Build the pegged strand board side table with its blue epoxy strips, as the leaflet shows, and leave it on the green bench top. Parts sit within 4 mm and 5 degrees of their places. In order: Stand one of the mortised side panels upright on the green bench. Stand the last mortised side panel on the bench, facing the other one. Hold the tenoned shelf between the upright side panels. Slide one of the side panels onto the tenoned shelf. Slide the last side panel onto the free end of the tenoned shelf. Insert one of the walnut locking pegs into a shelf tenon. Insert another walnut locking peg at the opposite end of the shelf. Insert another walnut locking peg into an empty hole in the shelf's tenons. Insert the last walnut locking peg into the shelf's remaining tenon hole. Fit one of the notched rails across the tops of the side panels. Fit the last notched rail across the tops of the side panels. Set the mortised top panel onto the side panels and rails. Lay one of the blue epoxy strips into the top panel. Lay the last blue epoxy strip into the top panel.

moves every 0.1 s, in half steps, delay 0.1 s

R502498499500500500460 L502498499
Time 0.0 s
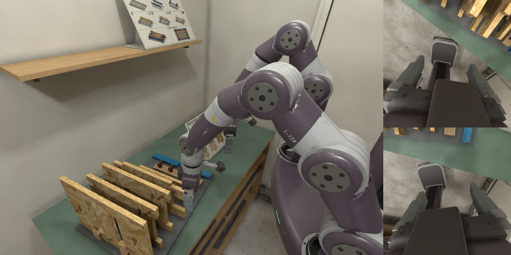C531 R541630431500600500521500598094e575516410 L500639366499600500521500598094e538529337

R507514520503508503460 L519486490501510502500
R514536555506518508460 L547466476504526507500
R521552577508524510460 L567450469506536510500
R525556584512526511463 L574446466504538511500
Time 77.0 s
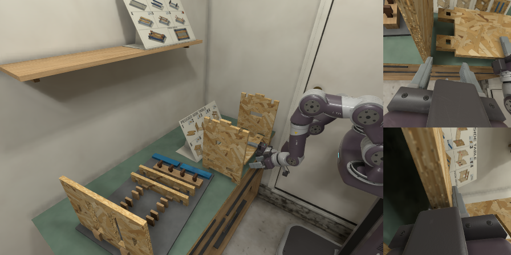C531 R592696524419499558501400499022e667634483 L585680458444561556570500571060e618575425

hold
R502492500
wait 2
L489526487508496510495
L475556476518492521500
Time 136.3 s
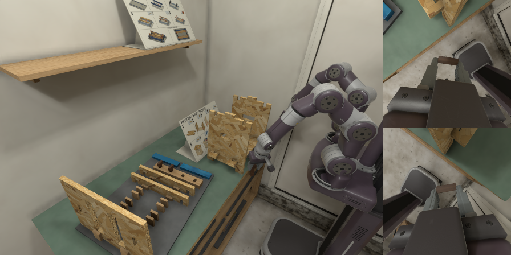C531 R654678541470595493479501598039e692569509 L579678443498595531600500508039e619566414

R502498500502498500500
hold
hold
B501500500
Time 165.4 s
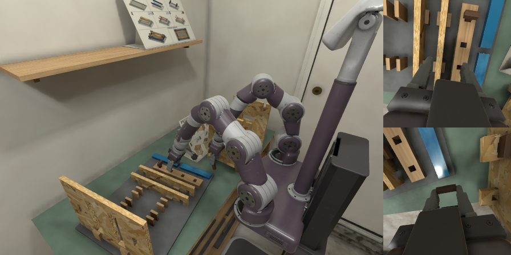C531 R534682463490599507560500580039e576567451 L471681456469594517551501586062e520576410

L453494594513494515500
L457494586511494515500
L472494555
L491496520503498505500
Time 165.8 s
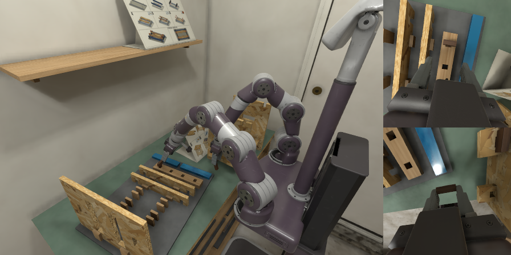C531 R534682463491599506560501580039e576567451 L462681473461590521547500588062e518585418

hold
hold
hold
hold
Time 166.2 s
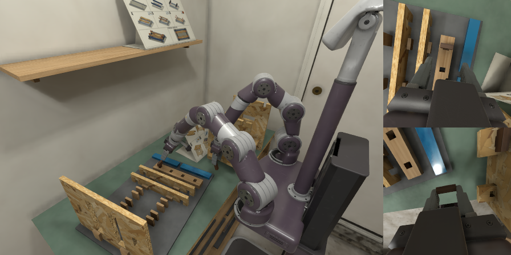C531 R534682463491599506560501580039e576567451 L462680473460589521547500588062e518585418

hold
L500498498
R500498498
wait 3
L489524502
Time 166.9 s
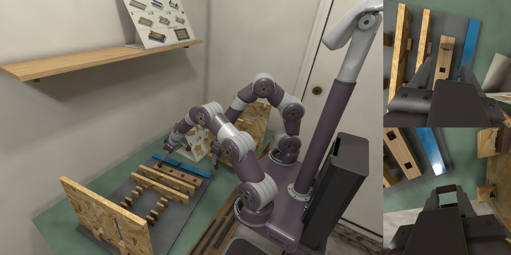C531 R534682463491599506560501580039e576567451 L462680473460589521547500588062e518585418

L478550507
L473564510
L474560512
L479550509
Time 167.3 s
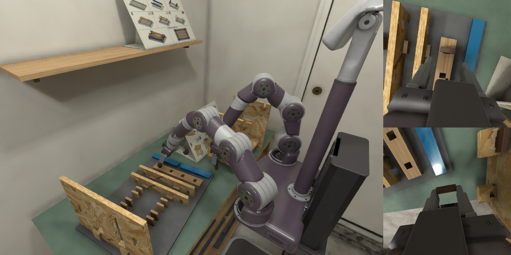C531 R534682463491599506560501580039e576567451 L457691475460589521547500588062e513595422

L484540508502500500500
L486532505
L489524504
L495512503
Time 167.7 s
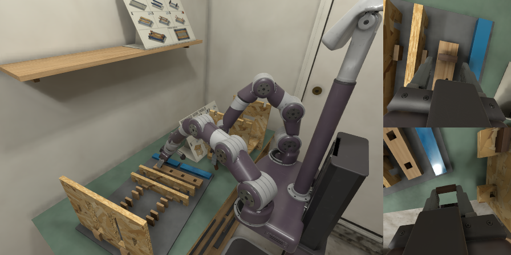C531 R534682463491599506560501580039e576567451 L454699476460589521547500588062e511602424

hold
L502498500
hold
L500498498500500500460
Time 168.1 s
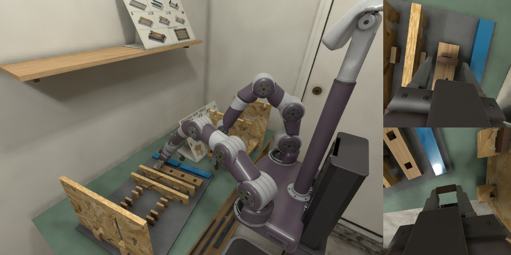C531 R534682463491599506560501580039e576567451 L453701477460589521547500588062e510603424

L500498498500500500460
L502498499500500500460
L502498499502500500490
L502498499502500500490
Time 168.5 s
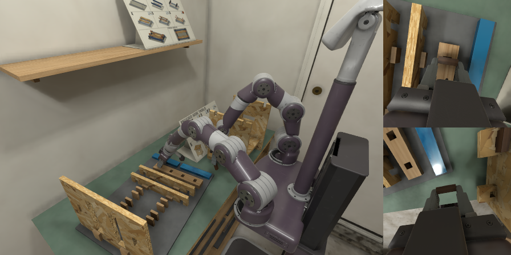C531 R534682463491599506560501580039e576567451 L453701477460589522547500588039e510603424

L502498499500500500490
hold
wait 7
L502480499
L502460499
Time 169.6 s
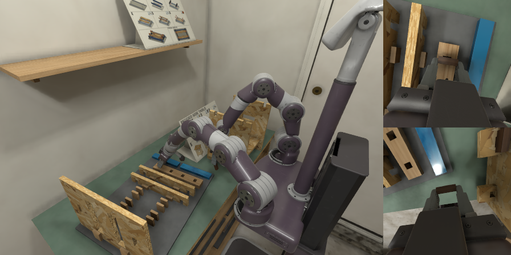C531 R534682463491599506560501580039e576567451 L453700477460589521547500588039e510602424

L507450498
L514450491
L534446477
L555444460499502498500
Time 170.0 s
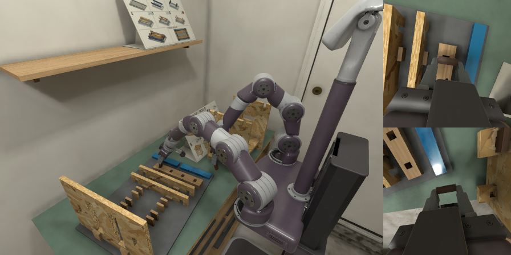C531 R534682463492599506560501580039e576567451 L455690476460589522547499588039e514593421

L562456437495504495500
L560476420492504490500
L557492409491506486500
L554498404489506485500
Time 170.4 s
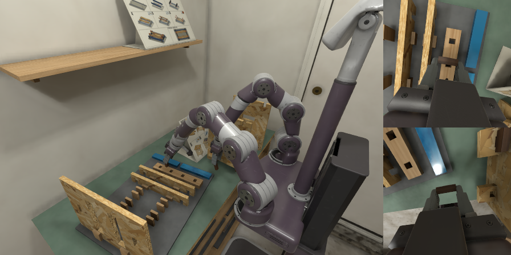C531 R534682463491599506560501580039e576567451 L468683462464591520549500587039e520579412

L554498402489506485500
L554498402490506483500
L554500402490508483500
L554498402489508485500
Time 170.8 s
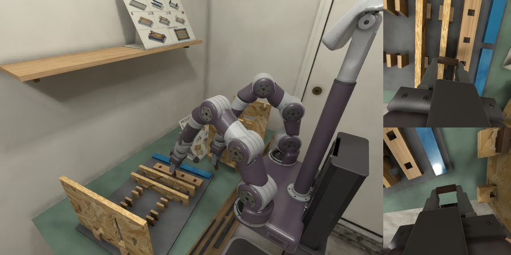C531 R534682463491599506560501580039e576567451 L479682442475596516554500584039e522570402

L554498402489506485500
L554498404490506483500
L556498402490506483500
L552496410491506486500
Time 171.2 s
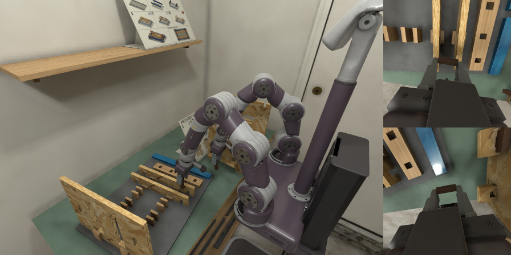C531 R534682463491599506560501580039e576567451 L490682422486599510558500581039e525564392

L534498442494504490500
hold
hold
hold
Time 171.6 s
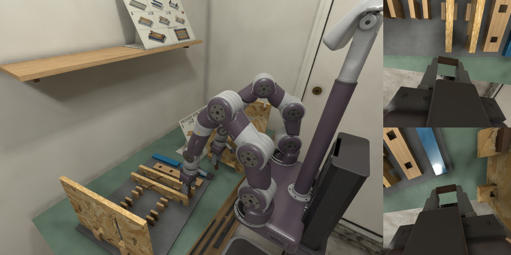C531 R534682463491599506560500580039e575567451 L496682412492599507560499580039e526563389

hold
hold
B497499500
B488496500
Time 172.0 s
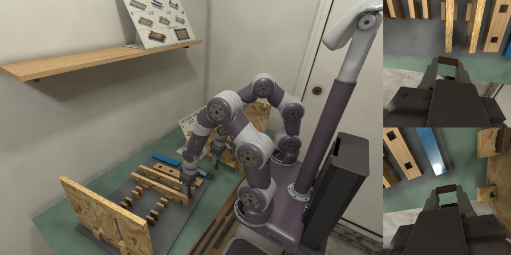C531 R534682463491599506560501580039e576567451 L496682412492599507560499580039e527563389

B475492500
L509494496500500502500 B462487500
B452484500
B444482500
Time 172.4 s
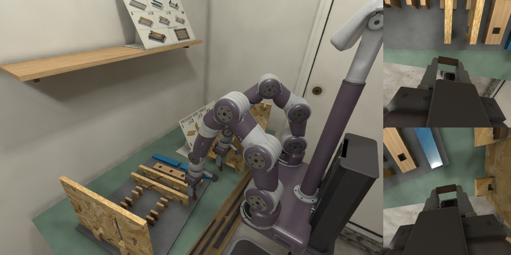C531 R546682459492599506560500580039e591566445 L507682408492599507560499580039e542562384

B441481501
B441481501
B445482500
B451484500
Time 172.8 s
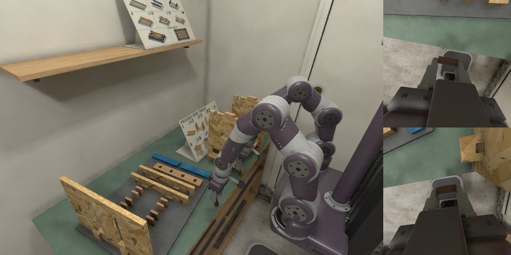C531 R571682450491599506560501580039e615567437 L533682399492599507560500580039e566563375

B460487500
B472491500
B486495500
R493502502500500498500 B496495500
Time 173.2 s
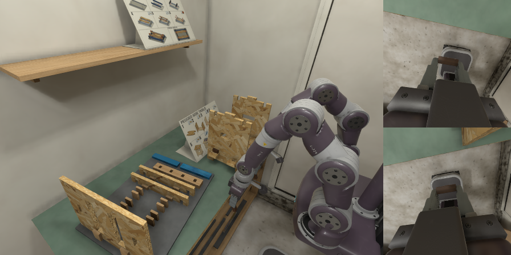C531 R587681445491599506560501580039e628567433 L549681393491599507560500580039e579563371

B501486500
B501472500
B500458500
L513494507 B500448500
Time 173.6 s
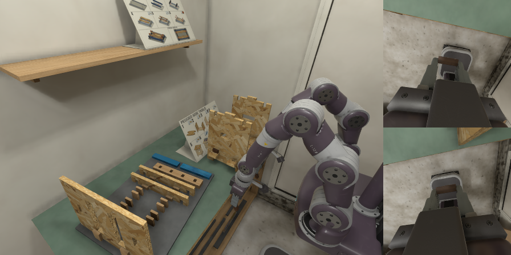C531 R590682451492600507560499580039e634567441 L552682399492599507560499580039e585562380

B500441500
B500439500
B500438500
B500443500
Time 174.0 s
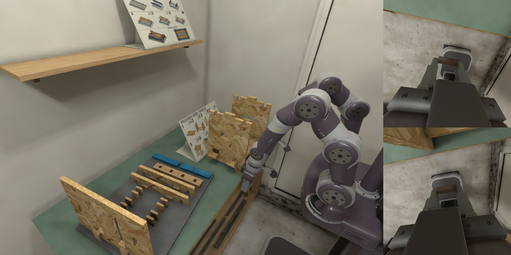C531 R606682472492599506560500580039e649567462 L568682420492599507560500580039e601563400

B500450500
B500461500
B500475500
B500488500
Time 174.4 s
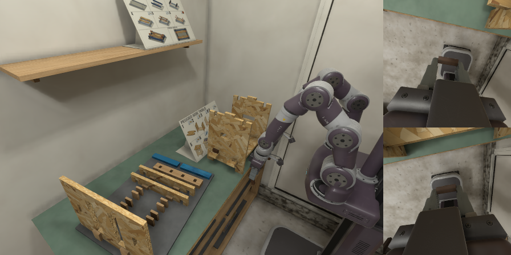C531 R619682488491599506560501580039e660567476 L581682437491599506560500580039e611563414

B500489500
B501479500
B501465500
B501460500
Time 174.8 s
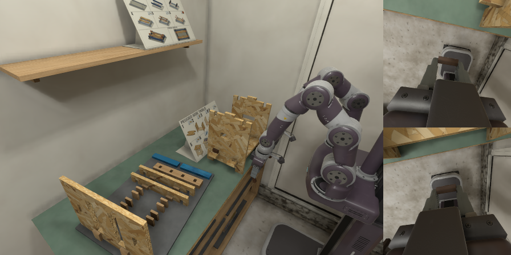C531 R621682492492599507560499580039e665567483 L583682440492599508560499580039e616563421

B501465500
B501481500
hold
hold
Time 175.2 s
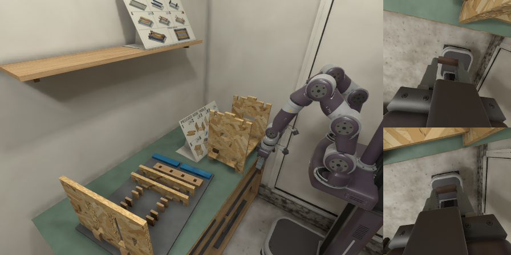C531 R631682505491599505560501580039e671567491 L592681454491599506560501580039e622563429

hold
hold
hold
hold
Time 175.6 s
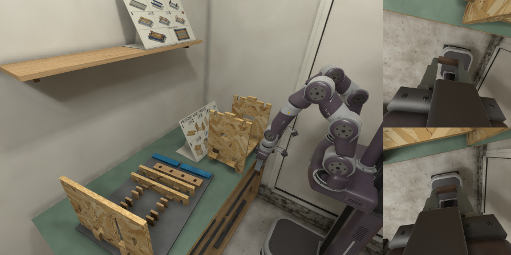C531 R629682503492599506560500580039e670567490 L590682451492599507560499580039e621563429

hold
hold
R527496535503506503500 L468492470506484508500
R552494574505510505500 L437484446510470519500
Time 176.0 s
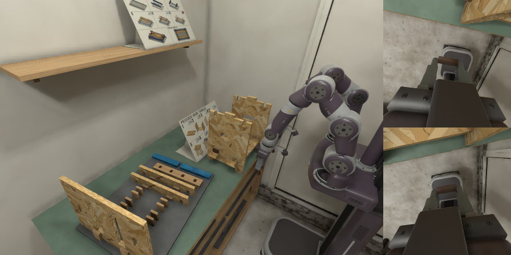C531 R629682504492599506560500580039e672566492 L590682451491599507559500581039e621562427

R565492590507514506500 L431482453514472528500
R566492592507514506500 L436482476518482535500
R564492593507514506500 L443484499521492542500
R562490593509514506500 L448482512522498544500
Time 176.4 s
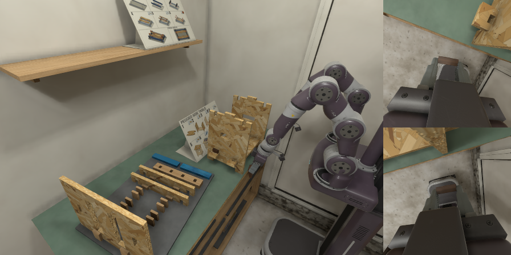C531 R642681522487599510568501574039e680564500 L576679444469594516544500590039e621562421

R561490591509514506500 L457484516519508540500
R551490586512512509500 L468486521515518532500
R520488571524508518500e532506506 L478492522508532518500e488508499
R485486552536502529500e523508489 L490496518501544506500
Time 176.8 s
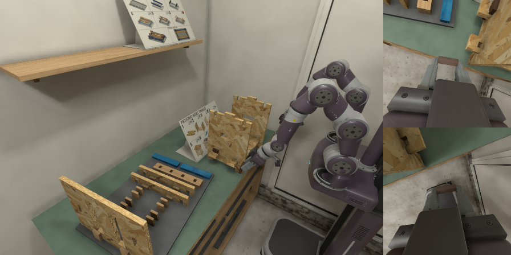C531 R652679541482596519574501567039e687564504 L568676448449580530552501585039e618564420

R469482542539498534500e510510494 L495498513496552501500
R468480540538494532500e501510506 L497498514494552501500
R471486526525478523500e499510514 L496500516494552501500e472504489
R475492510512462511500e501506523 L496502518494552499500e489506495
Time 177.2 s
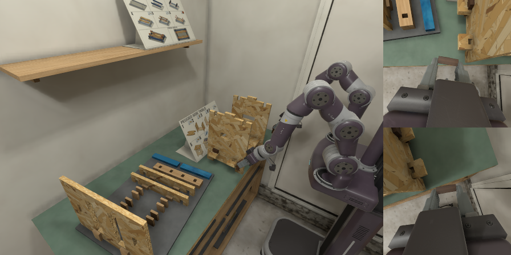C531 R646676550461582541571499570039e688566505 L566676451462581544579504561039e612564418

R479496501504452501500 L498500516492554500500
R482498498501448496500 L499500514494554501500
R483500494499446494500 L499500514494552499500
R483502494499446494500 L499500514494552499500
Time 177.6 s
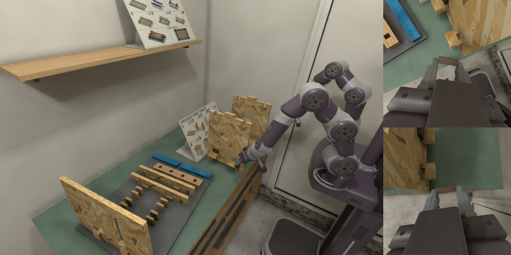C531 R642675550449581530547497588039e688566510 L566676455479583551595505530039e608566417

R485500494499444494500 L499500514494554501500
R487500495499444494500 L499500512494554501500
R489500493501444494500 L500498510494552501500
R489500493501446494500 L500500510494550501500
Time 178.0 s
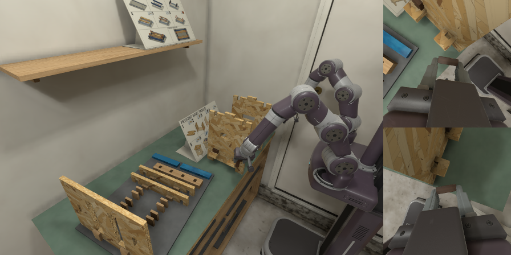C531 R638676549446584505504496600039e685566520 L565677458503586550599504487039e601570419

R489500493499444494500 L500500510494552501500
R489500495499446494500 L499500512494550499500
R491500496499446494500 L494500525494542499500
R491500496499446494500 L490500543496534499500
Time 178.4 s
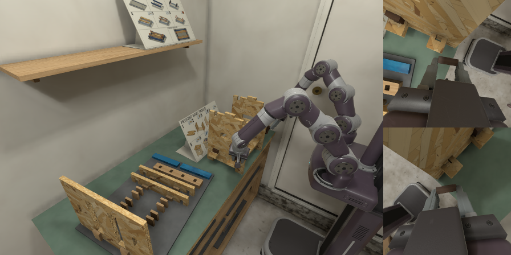C531 R635676548452587484464497593039e682569526 L565677460521588542587502451039e596575424

R493500496499446494500 L482498566498520500500
R490500498499446494500 L477498579
R480500499501454494500 L486498556
R461500499501464496500
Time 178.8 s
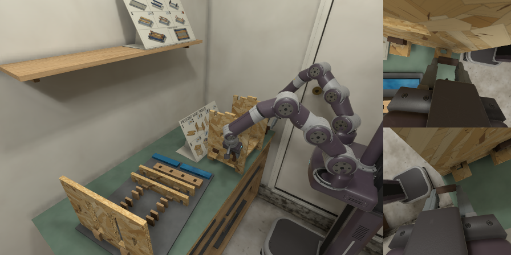C531 R633676548467589468430500572039e676574529 L560677474527589536580500440039e594581432

R433498498500478498500 L500496500
R416498498 L501498496502500500500
R441500498 L500498498
hold
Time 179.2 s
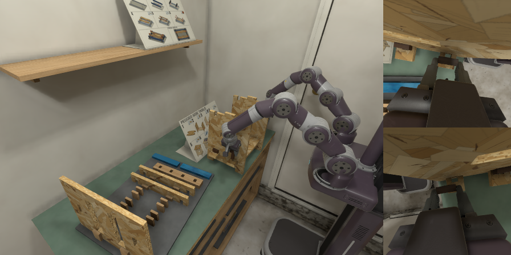C531 R618677548474589464421502561039e667580529 L560677475526589537580501441039e594581432

hold
R504496499500500502500
hold
R498500500 L502500500
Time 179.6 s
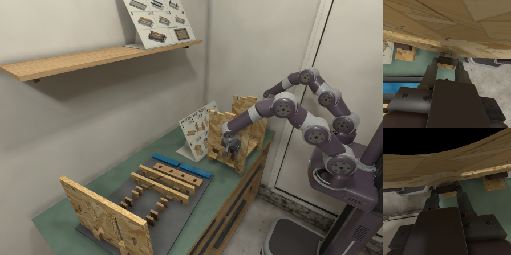C531 R618677548472589464421501562039e667580529 L560677475526589537580501440039e594581432

R494504499498500501500 L506504501
R492506498 L512508503502502499500
R494508499497500503500 L513510505
R495508497 L513510505
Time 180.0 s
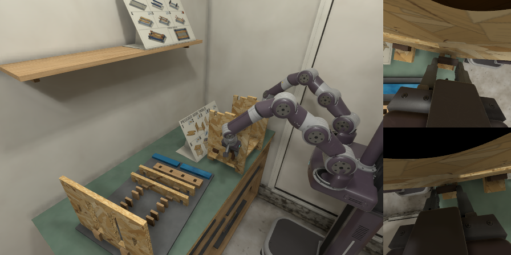C531 R616678548472588462421501561039e666582531 L561678476527588538580501440039e593581432

R497508497 L509510504
R499508498 L506510501
R500510498 L504510501
R501510496 L504512499
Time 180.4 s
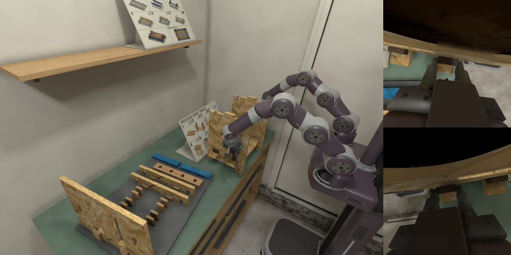C531 R615680548471588462421501561039e665584531 L563681477527588538580501440039e593582433

R501510496 L502512499
R500510498 L502512499
hold
hold
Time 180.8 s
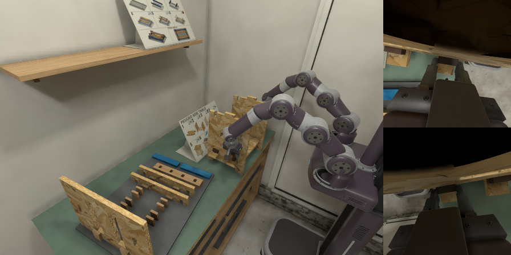C531 R615682548471588462421501561039e665585532 L563684477527588538580502440039e592584434

R502498499
hold
hold
hold
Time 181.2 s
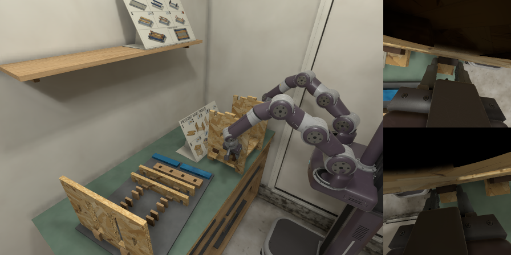C531 R615683548471588462421501561039e665585532 L563684477527588538580502440039e592584434

L500498500500500498500
R502496499
hold
L502498499
hold
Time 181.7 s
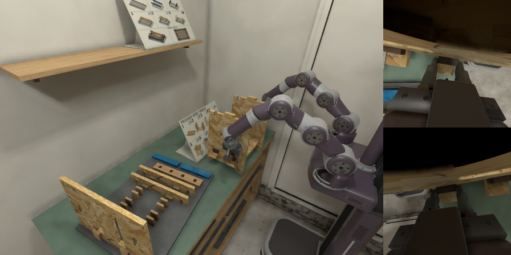C531 R615682548471588462421501561039e665585532 L563684477528588538580501440039e592584434

hold
R502508499502500499500 L502508499500500502500
R502516499 L502516499497500503500
R502520499502500499500 L502520499
R502520499502500499500 L502520499498500501500
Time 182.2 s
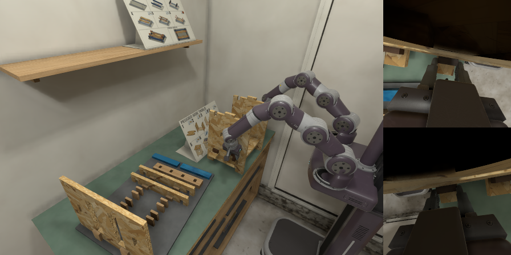C531 R615685548472588463421501561039e664586532 L563686477527589537580501440039e592585435

R502520499 L502520499
R500520498 L502520499
R500520498 L502520499
R502518499 L502518499
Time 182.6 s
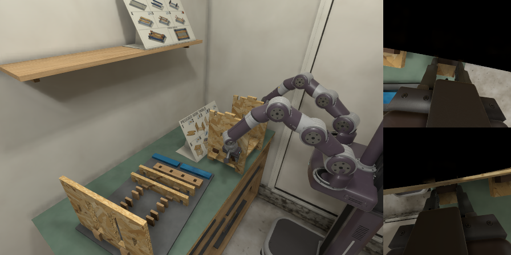C531 R615689548472589463421501561039e663589533 L563691477526589537580501440039e590588436

R502510499 L502512499
R502502499
hold
hold
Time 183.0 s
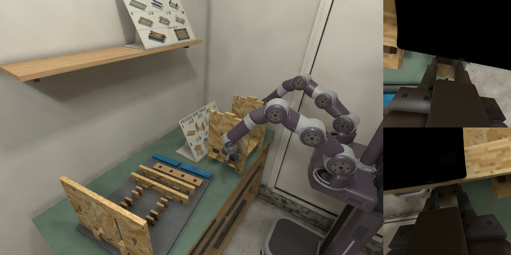C531 R615692548472589464421501561039e662590533 L563693477526589537580501440039e589589436

R502498499500500500517 L502500499500500502517
hold
hold
hold
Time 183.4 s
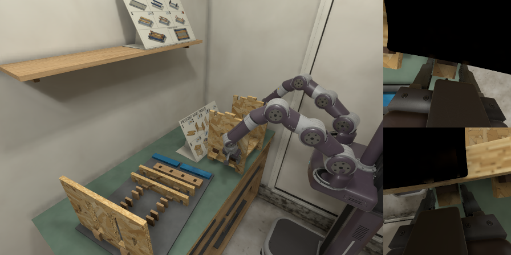C531 R615692548472589464421501561056e663590533 L563693477526589537580502440056e590589436

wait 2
R510478511 L491478486
R519458523 L484458473
R527452525500506500500 L485450468500496498500
R530456520500512502500 L489454467502488499500
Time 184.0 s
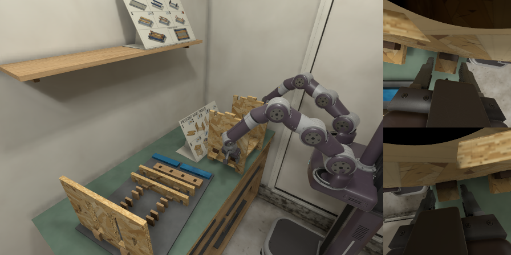C531 R618686551472589464422501562056e666586534 L561687473526589537580502440056e591585432

R532466512499524504500 L498466465504474499500
R536474503497536505500 L507474463507462498500
R540480495496544507500 L514480460507456498500
R543480494496548507500 L516480459507452498500
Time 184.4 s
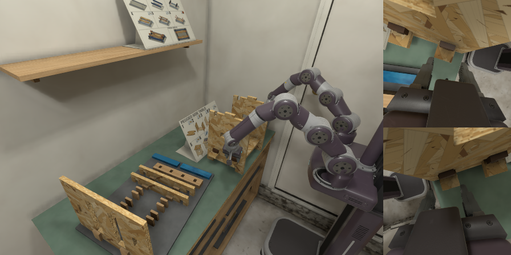C531 R625680553462587469436499577056e675578532 L560681466518587545591503459056e595577424

R545482494496548507500 L516480459509450498500
R544482496498548508500 L516482459509450498500
R544484496498550508500 L516482459509450496500
R545484494496550507500 L517482457507452496500
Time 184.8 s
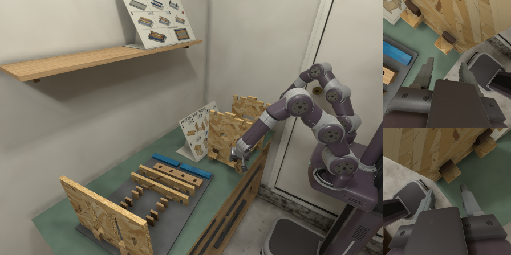C531 R634676552448584484468498595056e684570527 L564677458500584554600503495056e602569417

R545482494496548507500 L517482457507452498500e530472476
R542484496497546505500 L516484461507454498500e529474480
R527490498497528503500 L510490476504472499500e519486488
L504496491e507496498
